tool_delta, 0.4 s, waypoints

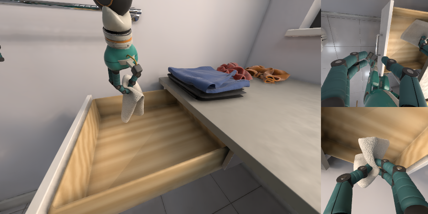R -117 137 353, -14 91 39, -72 18 -67, 0, tips 0 -12 144, 12 5 147, -12 5 146. L -361 25 230, 18 98 7, 92 -20 33, 32, tips 0 25 146, 12 -24 146, -12 -24 147. Base. Head 14 32. Camera 978, 0 52 85, 100 0 0

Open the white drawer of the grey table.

R492514503501499466499t500529482i500476486m500476487 L499500500499499500500t500500500i500500500m500500500 B500500500 E500500
